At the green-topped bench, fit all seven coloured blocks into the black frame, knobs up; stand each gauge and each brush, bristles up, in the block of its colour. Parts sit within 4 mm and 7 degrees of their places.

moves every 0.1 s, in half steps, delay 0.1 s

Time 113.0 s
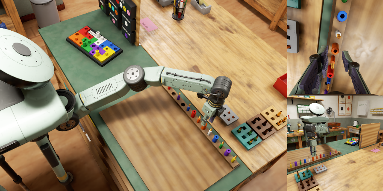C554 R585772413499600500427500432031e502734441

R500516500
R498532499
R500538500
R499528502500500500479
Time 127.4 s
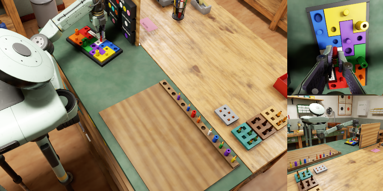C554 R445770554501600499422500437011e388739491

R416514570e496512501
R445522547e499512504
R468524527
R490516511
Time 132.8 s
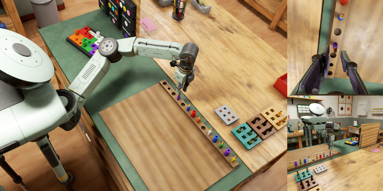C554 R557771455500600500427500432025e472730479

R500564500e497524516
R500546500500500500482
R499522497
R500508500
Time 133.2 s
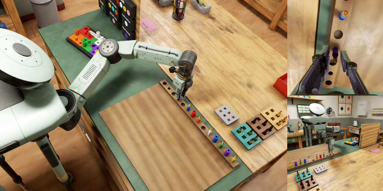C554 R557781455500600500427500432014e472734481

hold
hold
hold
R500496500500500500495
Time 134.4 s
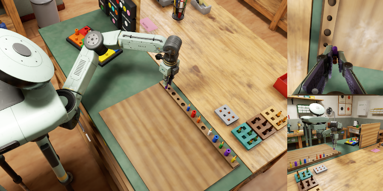C554 R535769470501600500428501431010e449729490

R382492579e378506532
R382492579499498502500e381510522
R384490578499498502500e386512514
R384490580e389514506
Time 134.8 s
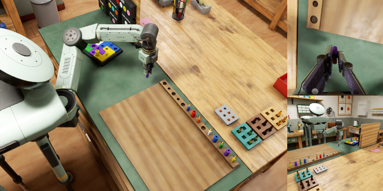C554 R511767486501600500429501429010e424731495

R381490581499498502500e389518500
R381492581499496502500e395518493
R381492581e401520489
R382490579499498502500e407514481
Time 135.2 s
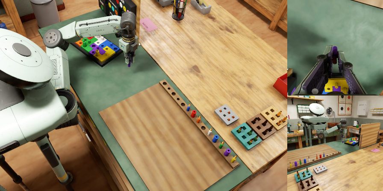C554 R484765504501600500431500428010e401734494

R382490579499498502500e409490464
R381490581e416492462
R384490580502496501500e426504468
R389492577e436498464
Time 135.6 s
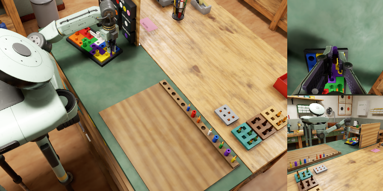C554 R462763519501600500432500427010e384735488

R394494573e447484462
R409498559501498503500e461492471
R436526542e471514486
R459554529e472530495
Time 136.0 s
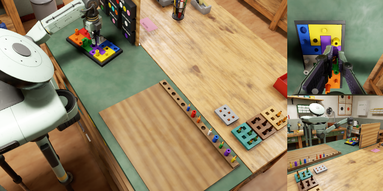C554 R443764531500600500433500426010e375734482

R481564515500500500500e480532502
R492554506
R499532502
R502510501
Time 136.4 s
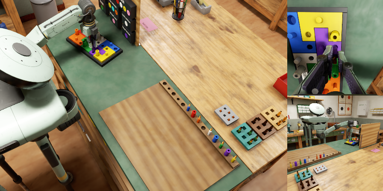C554 R441774533500600500433500426010e371740482

R501502498
hold
R500500500
R499502502
R500506500
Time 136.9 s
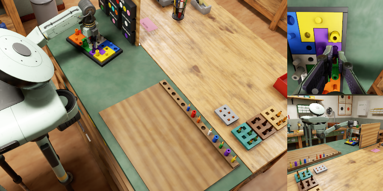C554 R441775533500600500433500426010e371740482

R500514500
R500518500
R500520500
R500516500
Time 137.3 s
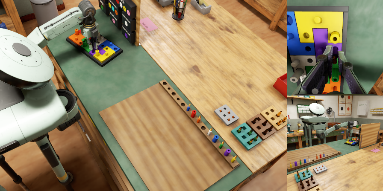C554 R441778533500600500433500426010e370742482

R500512500
R500508500500500500510
R500504500500500500508
hold
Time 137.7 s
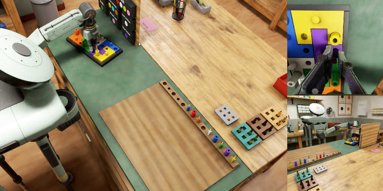C554 R441780533500600500433500426014e370744482

hold
R500496500
R500474500e507480498
R506450496e513468498
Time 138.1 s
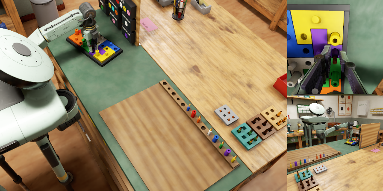C554 R441779533500600500433500426019e370742482

R528446478e519466500
R558460456500498500500e529470507
R588476436e539472515
R608484421e550472520
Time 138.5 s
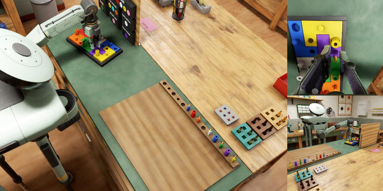C554 R449770527500600500434500425019e376736483

R614490415500498500500e560470522
R614494413500498500503e569482529
R617496412498498499500e580486532
R614496415498498499500e586482526
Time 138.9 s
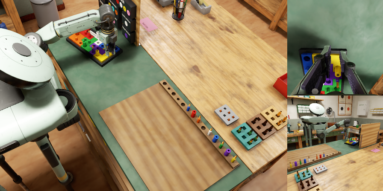C554 R475768507499600500435500424022e391731489

R614496415e591474517
R616496414499498497500e600478516
R614496415499496497500e608500523
R616496414499496497503
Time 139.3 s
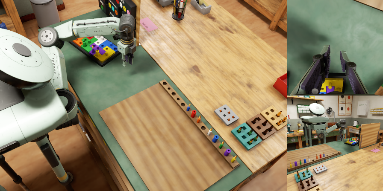C554 R496767492499600500436500423022e412727493

R616498416
R614496415501498498504e627504497
R614496415
R616496414500498500500
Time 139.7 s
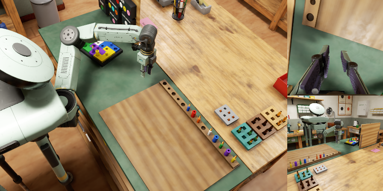C554 R523766472500600500438500422026e438727493

R616496414500498500500e626490457
R616496416501498498500e618490448
R616496416e617494437
R613498417501498498500e613500430
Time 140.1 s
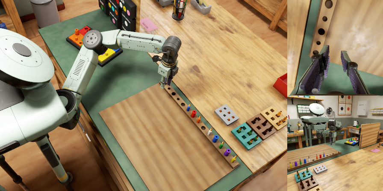C554 R544765456499600500438499421026e464726482

R608504421e606508425
R599508429499498497500e593512427
R570518453
R540524473
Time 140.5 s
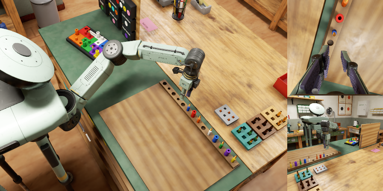C554 R566767439499600499440499420026e484728467

R517518493
R506508500
hold
hold
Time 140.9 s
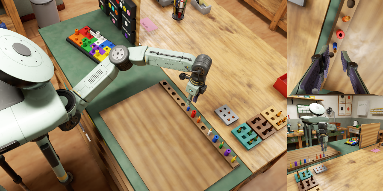C554 R568769438500600500440499420026e485730467

R500528500
R498556499
R500564500e496522518
R500546500500500500481
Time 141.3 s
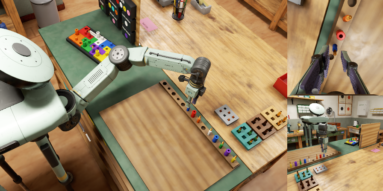C554 R568777438500600500440499420026e485733469

R500522500
hold
hold
hold
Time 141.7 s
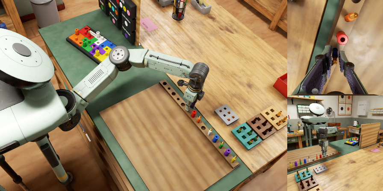C554 R568781438500600500440500420011e485734470

hold
R500500500500500500495
hold
R500496500
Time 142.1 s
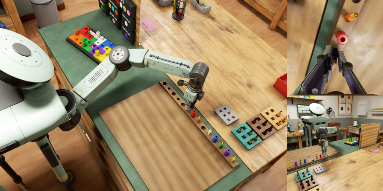C554 R568781438500600500440500420010e485734470

R500472500
R495448503
R477444520
R454458544e452472531
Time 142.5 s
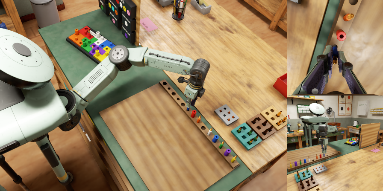C554 R566773440500600500440500420010e483731470

R426474573e423476557
R406484589500502500500e401484571
R395496598e390496574
R395500598499504502500e391502564
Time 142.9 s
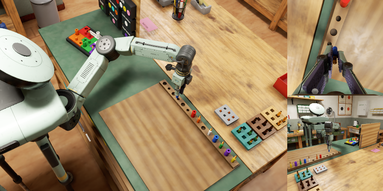C554 R549769457501600500439501421010e464728483

R394502600e387506556
R393500602e386508547
R394502600499502502500e389512538
R394502600e390516529
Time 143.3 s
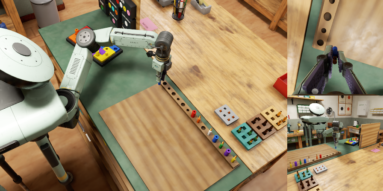C554 R524769480501600500437500422010e440729493

R393502602501502503500e392518522
R395502598501502503500e396522515
R396502599499504502500e403518506
R396502599e407520501
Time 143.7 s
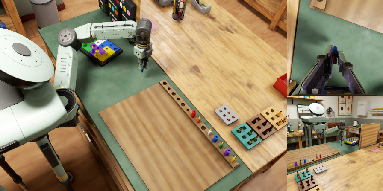C554 R505770497501600500436500423010e418733497

R394500600e413520497
R395500598502502501500e420520493
R393502602e425520490
R396502599502502501500e432502482
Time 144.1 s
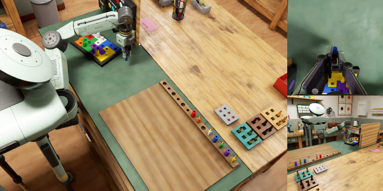C554 R480770521501600499435500424010e400738495

R397502597e442488477
R397502597501502503500e452494480
R402506594e464508488
R412514585502502501500e474514496
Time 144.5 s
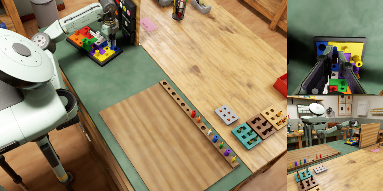C554 R461770538500600499434500425010e390738492

R439522558502502501500e482516498
R466526533e487516500
R487520515e494508500
hold
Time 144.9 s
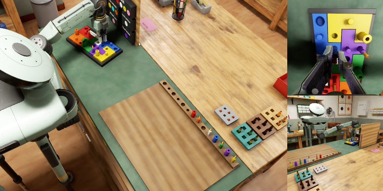C554 R452775547500600500433500425010e386741491

hold
hold
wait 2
R503500499
hold
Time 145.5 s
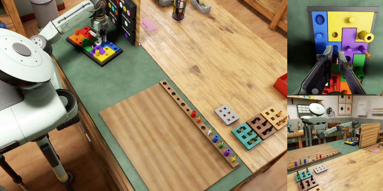C554 R452775547500600500434500425010e386740491

hold
hold
R500502500
R500506500
R499514502
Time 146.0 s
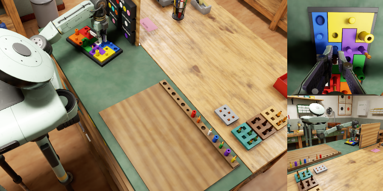C554 R453775547500600500433500425010e386741491

R499520502
R500520500
R501518498
R500512500
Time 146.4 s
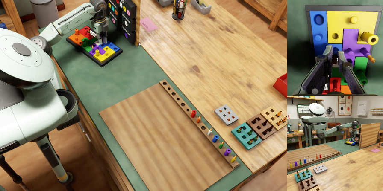C554 R453779547500600500434500425010e385743492

R500508500500500500510
R500504500500500500508
hold
hold
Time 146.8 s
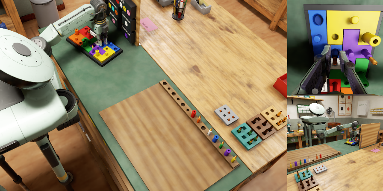C554 R453780547500600500434500425019e385744492

R500494500
R500470500
R503444499e514470496
R514438488e518464495
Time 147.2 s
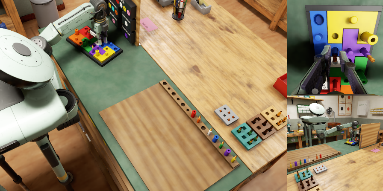C554 R453775547500600500434500425019e387741491

R530448472e520470498
R556466443500502500500e521476500
R581478419e525480502
R595488407e534484507
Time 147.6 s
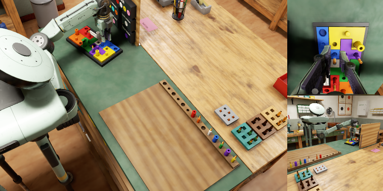C554 R466766534500600501433501426019e391735491

R599494402498502499500e543484510
R597500401e549482510
R600500400498502499503e558480508
R599498402e565482508
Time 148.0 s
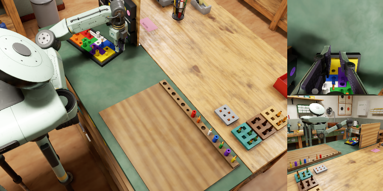C554 R484766516500600500432500427019e401731493

R599498402498502499500e573482507
R599498402e578480504
R599500402500504500500e584480500
R599500404e590482495
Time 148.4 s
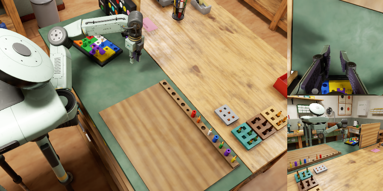C554 R505765495499600500431500428022e418727494

R599500404499502497500e598494496
R602498401499502497503e604498490
R599498402e610504485
R597498401500502500500
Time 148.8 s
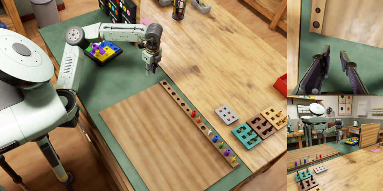C554 R525765475499600500430500429025e440726491

R597498403
R602498401499502497500e610494454
R599500404499502497500e604494445
R596498405501502498500e603498437
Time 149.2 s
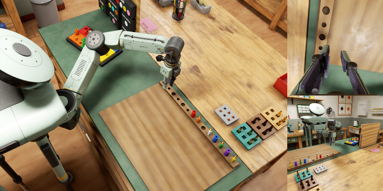C554 R546765455499600500429499430025e463725482

R601500402501502498500e606504425
R600500404501504498500e601506417
R599500404e597510407
R592504410e588516404
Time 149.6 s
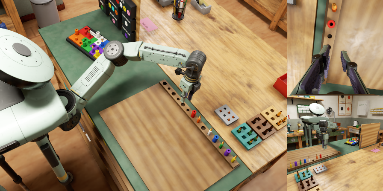C554 R566765434499600500428499431025e485727465

R580512421e573520410
R557522449501502498500e548520438
R533526471
R515518492
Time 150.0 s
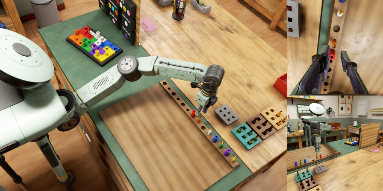C554 R578768422499600500427499432025e497731450

hold
hold
R499500502
hold
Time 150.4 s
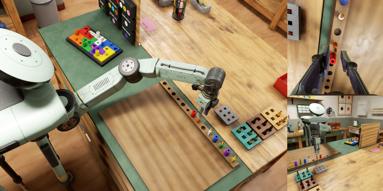C554 R579769422500600500427500432025e497731450

hold
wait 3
R500530500
R500558500
R500564500
